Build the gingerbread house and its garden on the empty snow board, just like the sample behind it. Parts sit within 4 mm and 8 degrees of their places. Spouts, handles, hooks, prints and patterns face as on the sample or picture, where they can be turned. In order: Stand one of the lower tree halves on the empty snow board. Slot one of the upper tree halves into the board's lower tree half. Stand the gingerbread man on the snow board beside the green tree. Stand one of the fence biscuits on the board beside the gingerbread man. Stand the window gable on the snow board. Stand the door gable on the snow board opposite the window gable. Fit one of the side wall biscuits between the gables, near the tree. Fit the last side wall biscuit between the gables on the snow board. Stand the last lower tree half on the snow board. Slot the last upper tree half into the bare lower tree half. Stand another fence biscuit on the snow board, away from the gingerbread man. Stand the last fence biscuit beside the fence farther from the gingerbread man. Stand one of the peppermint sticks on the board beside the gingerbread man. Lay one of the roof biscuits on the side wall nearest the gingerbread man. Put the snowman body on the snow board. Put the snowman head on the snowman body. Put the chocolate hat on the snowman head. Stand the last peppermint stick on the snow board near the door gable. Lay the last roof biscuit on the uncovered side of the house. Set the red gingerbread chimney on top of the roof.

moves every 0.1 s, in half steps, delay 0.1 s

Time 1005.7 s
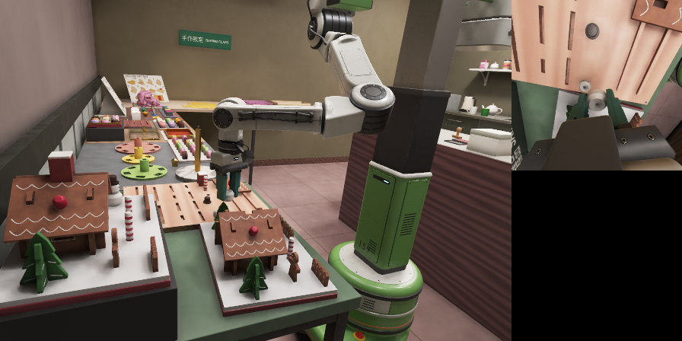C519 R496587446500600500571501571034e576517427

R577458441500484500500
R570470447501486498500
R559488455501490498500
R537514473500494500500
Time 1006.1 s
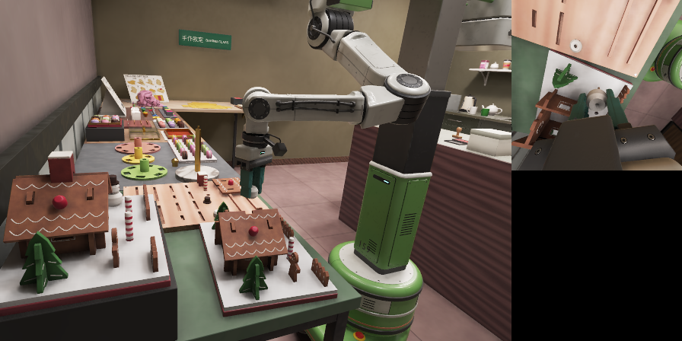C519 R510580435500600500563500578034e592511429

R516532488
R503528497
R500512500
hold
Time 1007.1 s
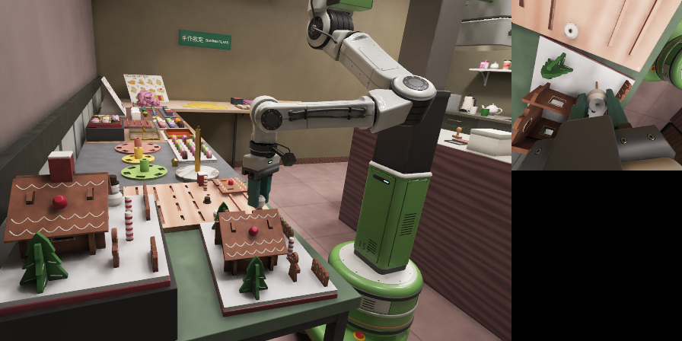C519 R512586433500600500562500579034e594513431

R500510500
R500510500
R500510500
R500510500
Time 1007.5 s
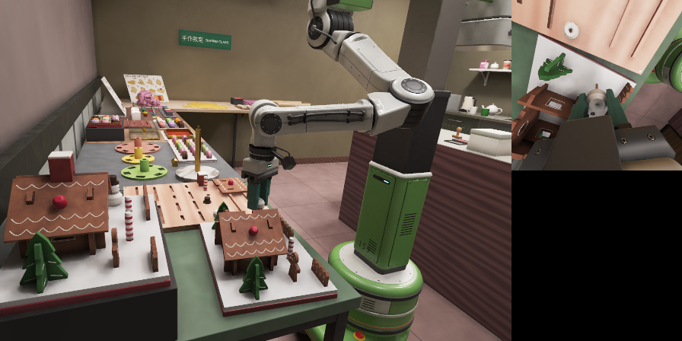C519 R512588434500600500560500580034e594515431

R500510502
R500510502
R500510500
R500510500
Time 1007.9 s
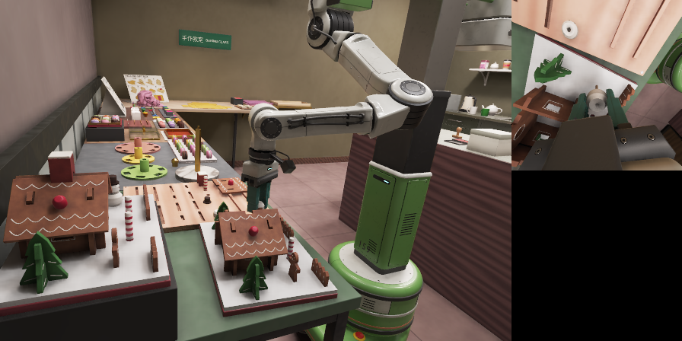C519 R512590434500600500560500580034e594516432

R500510500
R500510500
R500510500
R500510500
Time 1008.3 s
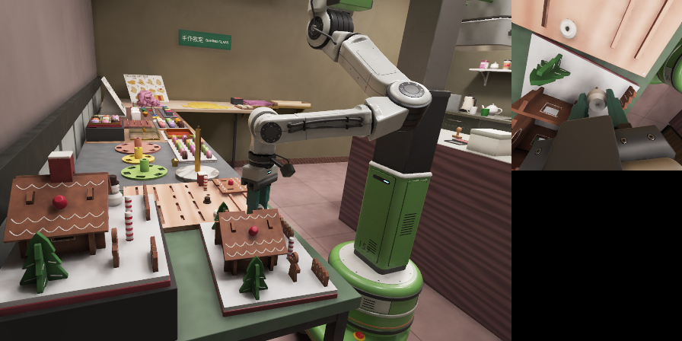C519 R512593434500600500560500580034e593517433

R500510500
R500510500
R500510502
R500510502
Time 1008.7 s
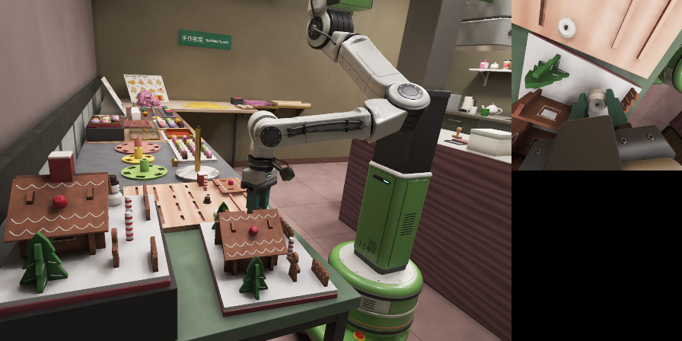C519 R512595434500600500560500580034e593518433

R500510500
R500510500
R500510500
R500510500
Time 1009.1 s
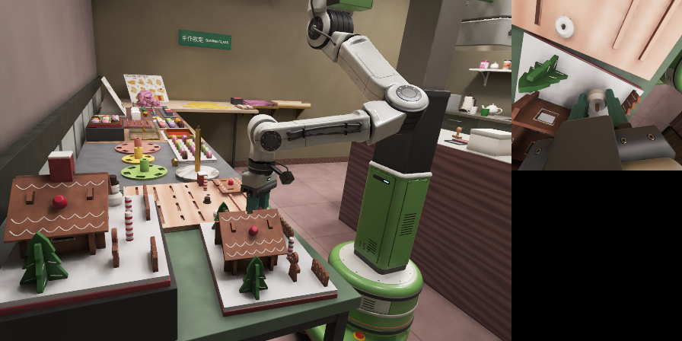C519 R512597434500600500560500580034e593519434

R500510500
R500510500
R500510500
R500508500
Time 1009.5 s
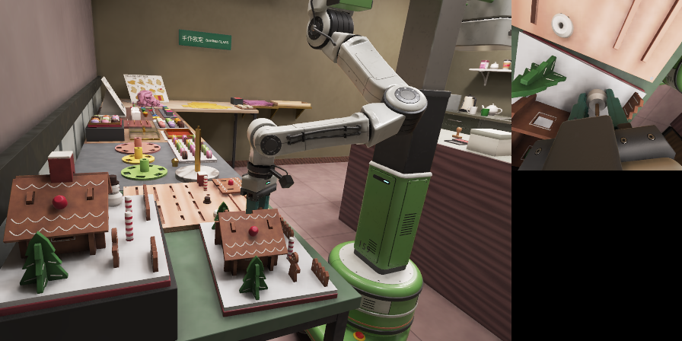C519 R512599434500600500560500580034e593520434

hold
R500502502
hold
R500500500
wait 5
R500500500500500500511
hold
hold
hold
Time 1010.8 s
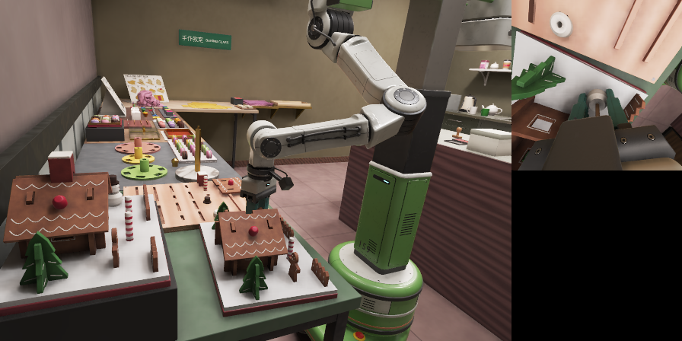C519 R512600434500600500560500580034e592520434

hold
hold
R500496502
R500478502
R498454500
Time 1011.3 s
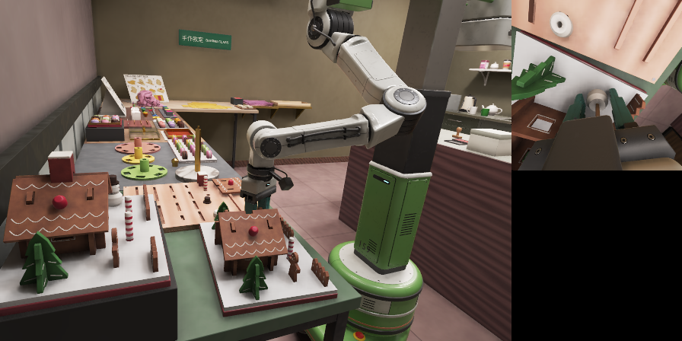C519 R512600434500600500560500580045e592520434

R485430506500494500500
R465420516500486500500
R437444531500476500500
R417478540500468498490
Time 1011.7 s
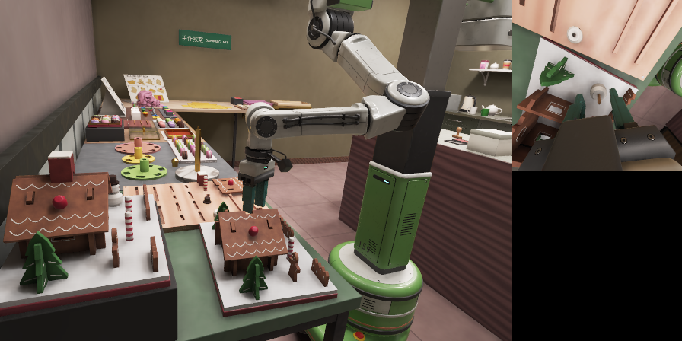C519 R509587435499600500556500583045e591516431

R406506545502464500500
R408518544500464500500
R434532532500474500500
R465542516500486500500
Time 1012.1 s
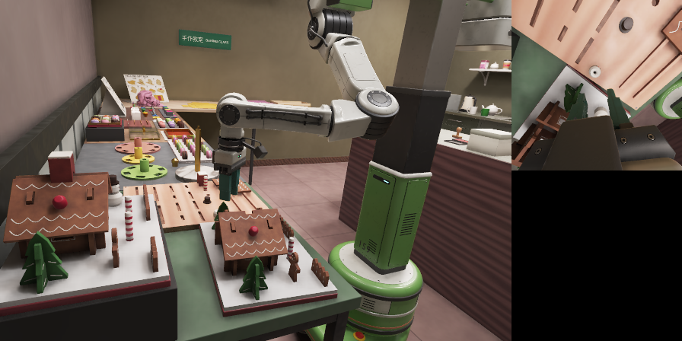C519 R488587445500600500532500595035e569525432

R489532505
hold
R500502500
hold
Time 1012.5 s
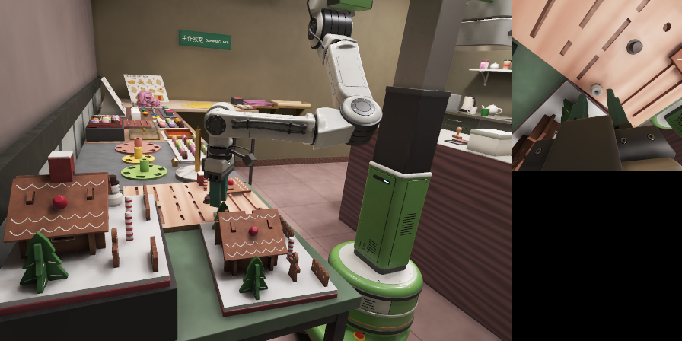C519 R486592446500600501529499596035e567527433

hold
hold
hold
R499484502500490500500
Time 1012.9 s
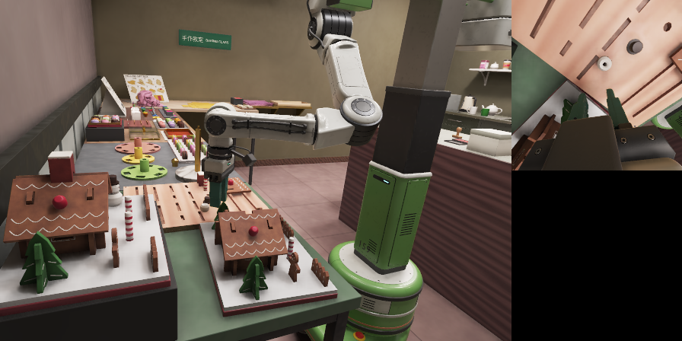C519 R486592446500600501529499596035e567527433

R497472503500478500500
R495472505500470500500
R493482506500464500500
R492492508500460500500
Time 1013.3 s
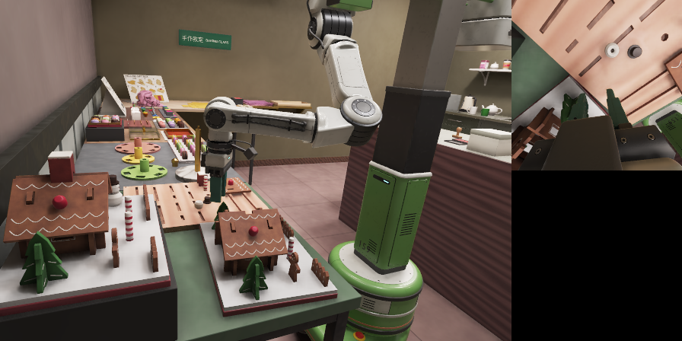C519 R485588446500600500516500599035e567528433

R492496508500460500500
R494498508500462500500
R494498508500462500500e493514512
R494500508500460500500
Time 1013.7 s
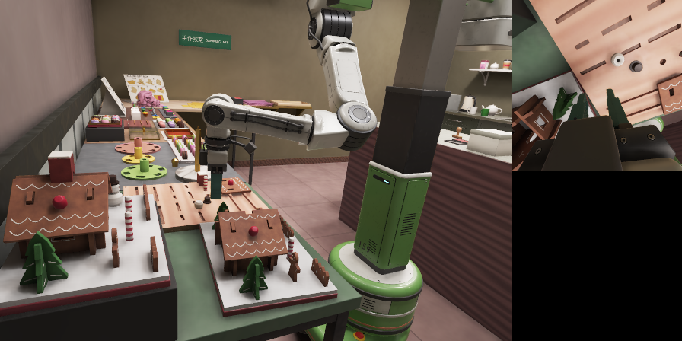C519 R484587448500600500487499599035e566532437

R493500506500460500500
R493498506500460500500
R494498508500460498500
R492498508498462499500
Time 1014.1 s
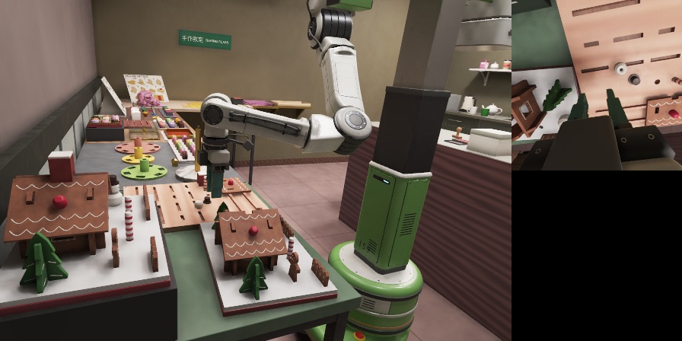C519 R482587449500600501459499591035e564536440

R492500508500462500500
R493498506500460500500
R494500508500460500500
R492500508498462500500e492508508
